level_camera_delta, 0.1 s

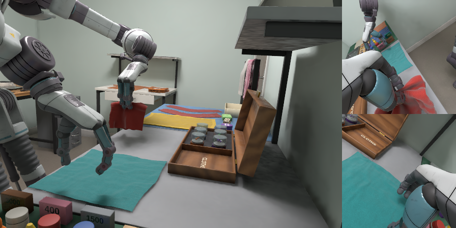R -191 240 524, 0 100 1, 98 0 -19, 75, tips 21 11 153, 30 105 155, 6 106 155. L -162 174 927, 1 100 0, 25 0 97, 0, tips 22 -48 152, 30 -69 154, 6 -68 154. Camera 1096, 1 22 98, 100 -6 0

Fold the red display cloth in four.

R500500500t500501500i500500500m500500500 L500495500500500500499t500491497i500507498m500504498
